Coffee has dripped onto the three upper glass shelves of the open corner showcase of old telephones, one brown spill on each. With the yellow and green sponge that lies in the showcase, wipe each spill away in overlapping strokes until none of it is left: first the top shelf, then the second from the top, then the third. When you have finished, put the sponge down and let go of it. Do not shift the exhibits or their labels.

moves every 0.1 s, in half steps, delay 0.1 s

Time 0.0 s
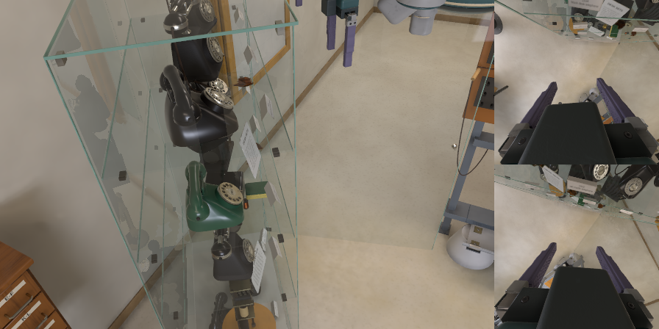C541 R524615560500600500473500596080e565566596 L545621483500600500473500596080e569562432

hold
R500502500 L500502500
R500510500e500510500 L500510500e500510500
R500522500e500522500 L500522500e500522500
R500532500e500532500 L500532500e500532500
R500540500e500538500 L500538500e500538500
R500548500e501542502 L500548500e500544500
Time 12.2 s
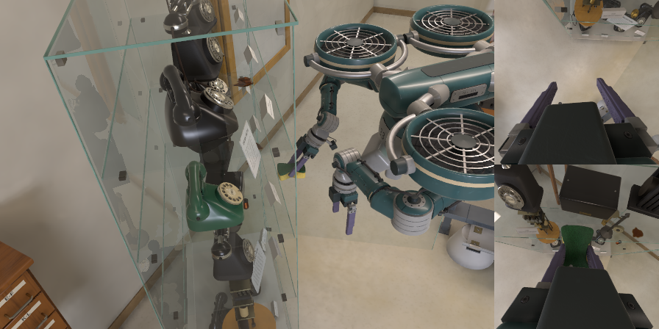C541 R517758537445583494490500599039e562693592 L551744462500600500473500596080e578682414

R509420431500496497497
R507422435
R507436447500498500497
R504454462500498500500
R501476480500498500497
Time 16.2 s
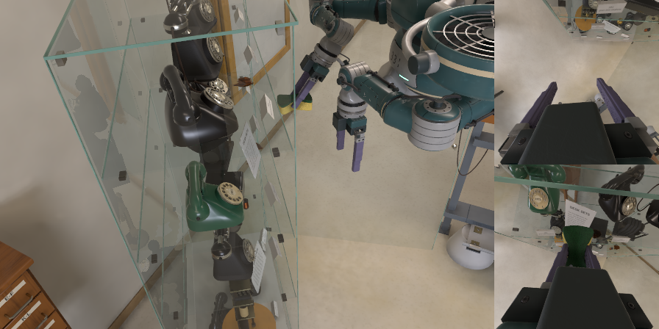C541 R519673518446584493486500599031e548628577 L551682462500600500472500596080e578621414

R500462500e500464500 L500464500e500464500
R500464500e500464500 L500464500e500464500
R500464500e500464500 L500464500e500464500
R500466500e500464500 L500464500e500464500
R500466500e500466500 L500466500e500466500
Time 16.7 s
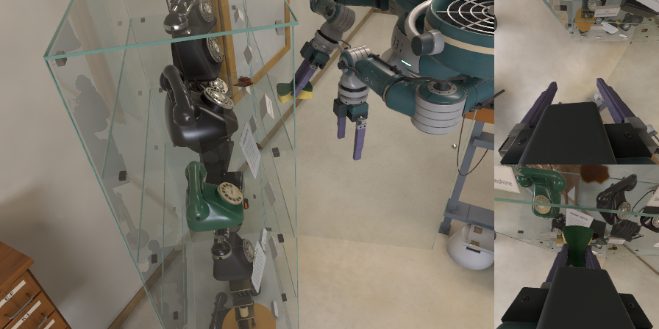C541 R519663518446584493486500599031e548618577 L551672462500600500472500596080e578611414

R500464500e500466500 L500464500e500466500
R500466500e500466500 L500466500e500466500
R500466500e500466500 L500466500e500466500
R500466500e500466500 L500468500e500466500
R500464500e500464500 L500466500e500464500
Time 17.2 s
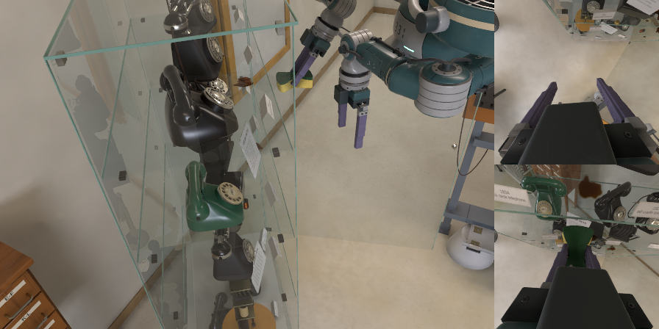C541 R519655518446584493486500599031e548609577 L551663462500600500472500596080e578602414

R500466500e500464500 L500466500e500464500
R500466500e500466500 L500464500e500466500
R500468500e500468500 L500466500e500468500
R500468500e500468500 L500468500e500468500
R500470500e500468500 L500472500e500468500
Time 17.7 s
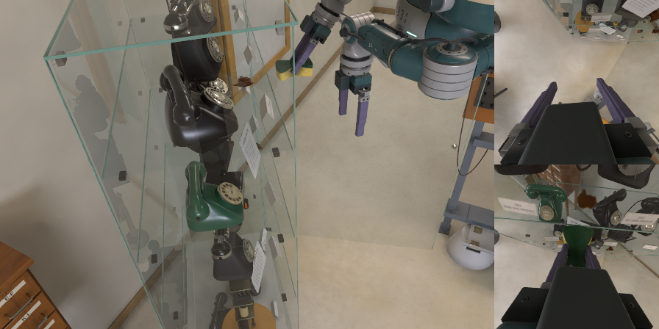C541 R519646518446584493486500599031e548600577 L551654462500600500473500596080e578593414

R500476500e501472502 L500478500e500472500
R500484500e501478502 L500484500e500478500
R500492500 L500492500
hold
L500498500
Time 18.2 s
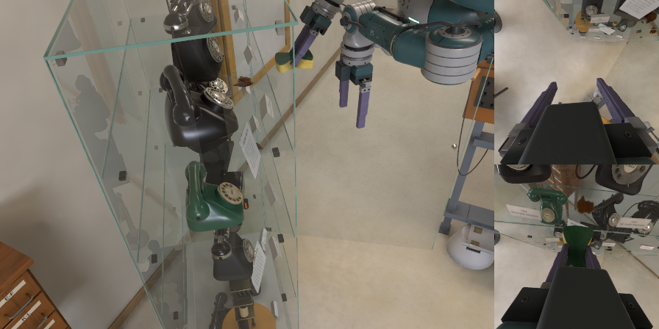C541 R519640518446584493486500599031e548594577 L551649462500600500472500596080e578587414

hold
hold
hold
R472502495498500501500
R442506492
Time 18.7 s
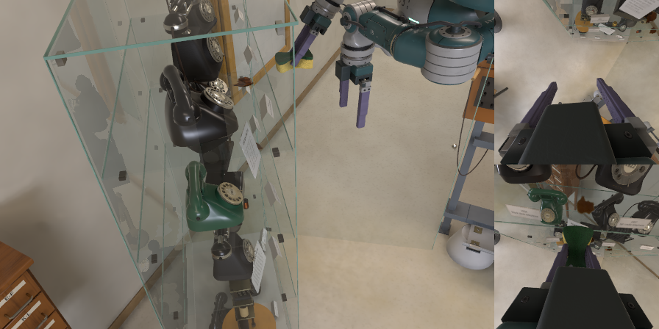C541 R519640518446584493486500599031e548594577 L551649462500600500473500596080e578587414

R423510490500500503500
R416512488500500506500
R424524489
R440536491
R459542493
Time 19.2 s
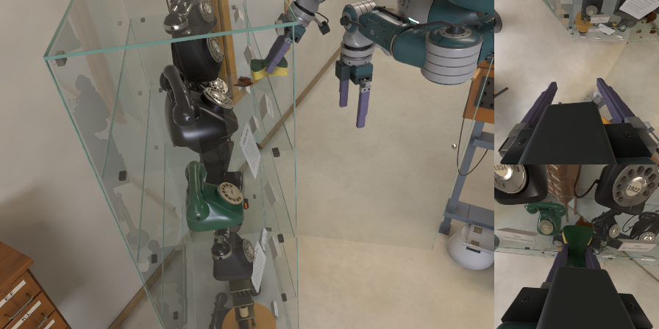C541 R501644515444582492486500599031e546596574 L551649462500600500472500596080e578587414

R472538495
R461522494e494504484
R444510493e489498475
R428504491e487494469
R427504492
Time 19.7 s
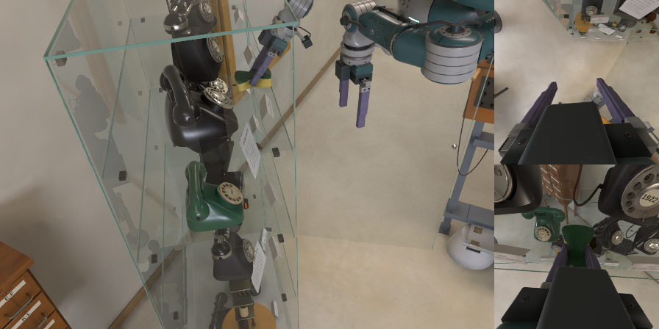C541 R489650513443582492486500599031e544598569 L551649462500600500472500596080e578586414

R450502504
R485502516
R528502523
R562504523
R575504519
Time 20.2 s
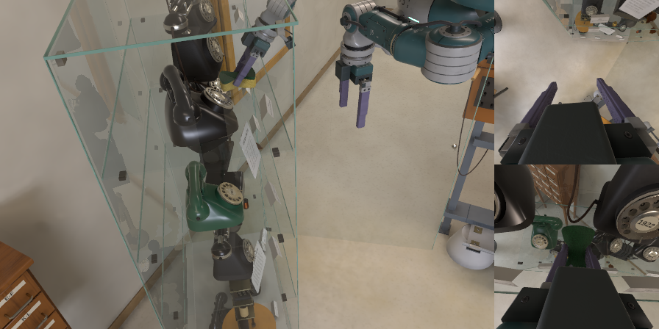C541 R481650515443582492486500599031e543597568 L551649462500600500473500596080e578586414

R564504516
R516504510
R464504502
R432504498
R425502499
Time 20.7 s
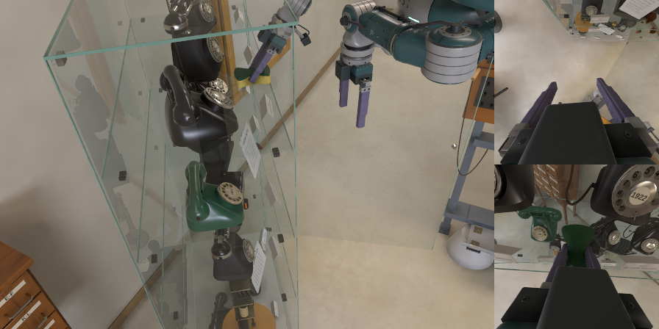C541 R490650518443582492486500599031e546598573 L551649462500600500472500596080e578586414

R450502509
R484502519
R528502520e513496531
R561504516e518496540
R574504512e521498540
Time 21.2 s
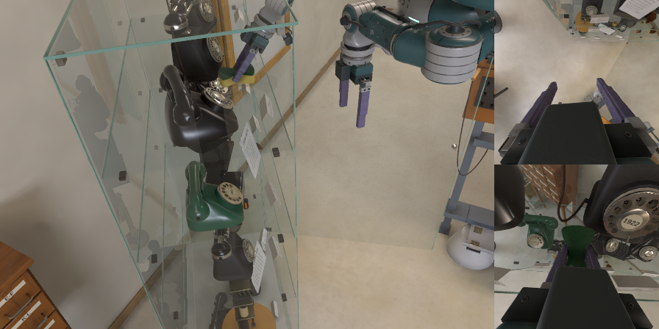C541 R480650520443582492486500599031e545597571 L551649462500600500473500596080e578586414

R573500511e520496535
R558480508
R545458509500502497500
R548454519499508496500
R562466531501514492500
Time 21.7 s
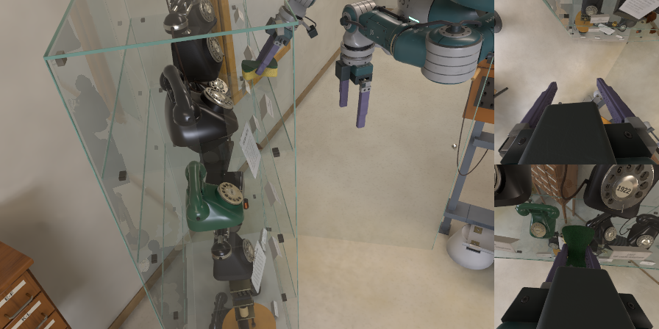C541 R496646523443582492486500599031e550595580 L551649462500600500472500596080e578586414

R575478541501520489500
R580488547501524489500
R572494543501522489500
R553496534502516490500
R529498518
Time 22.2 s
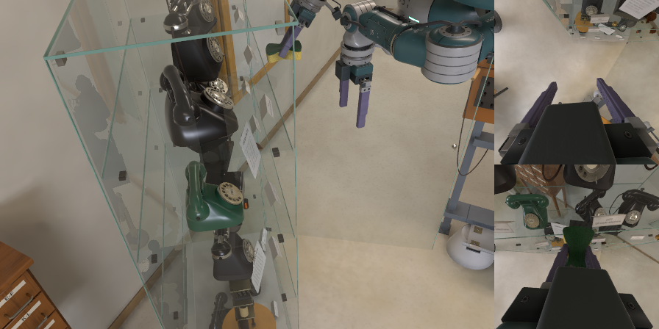C541 R514640533449586501503501600031e555592587 L551649462500600500472500596080e578586414

R511500506500504497500
hold
hold
hold
R500504500 L500504500
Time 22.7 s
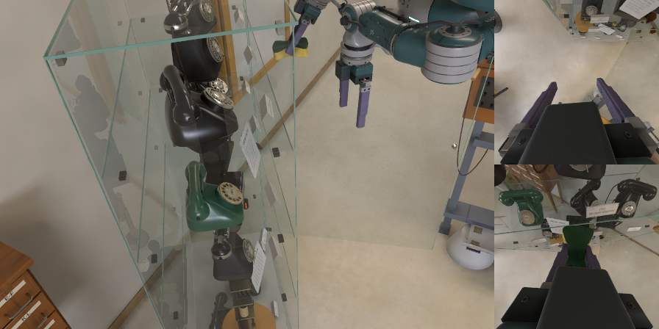C541 R518640535452588503507500600031e556591588 L551649462500600500472500596080e578586414

R500512500e500508500 L500512500e500516500
R500524500e500518500 L500522500e498528501
R500532500e500528500 L500532500e500532500
R500538500e500534500 L500540500e500534500
R500546500e500542500 L500546500e500542500
